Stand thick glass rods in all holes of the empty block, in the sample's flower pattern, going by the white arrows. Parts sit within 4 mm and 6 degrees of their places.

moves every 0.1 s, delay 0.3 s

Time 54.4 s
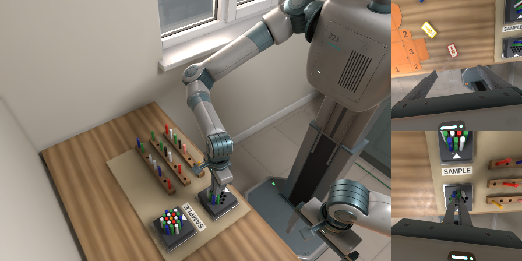C546 R518733393500600501460500592011e502664476 L576696324500600500442500582128e656626296

hold
hold
hold
R500498501
R498494503
R494489507
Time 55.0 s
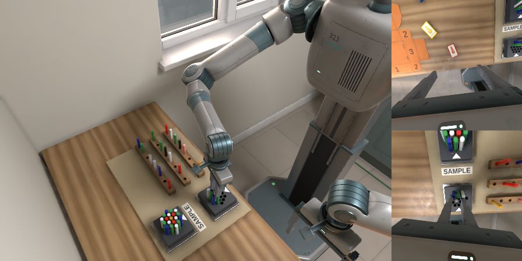C546 R518733393501600501460500592026e502664476 L576696324500600500442500582128e656626296

R483488518
R472490530
R462494540
R456497545
R454499547
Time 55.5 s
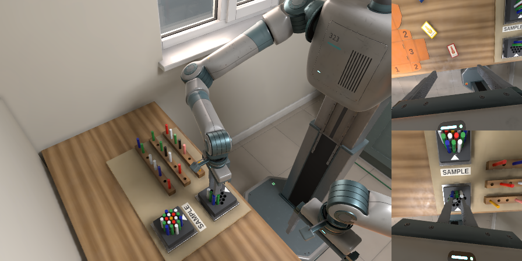C546 R516730394500600501460500592026e501663478 L576696324500600500442500582128e656626296

R454499547e491487545
R455500546e492486542
R457501545e494486539
R462505539
R469511533
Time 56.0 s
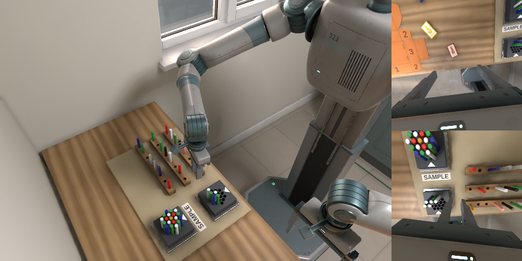C546 R498729412501600500460500592026e496658497 L576696324500600500442500582128e656626296

R479518522
R489521513
R496518505
R499514502
hold
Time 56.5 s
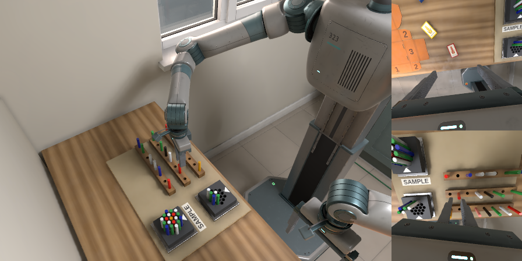C546 R483732427501600501460500592026e495655510 L576695324500600500442500582128e656626296

hold
hold
hold
hold
hold
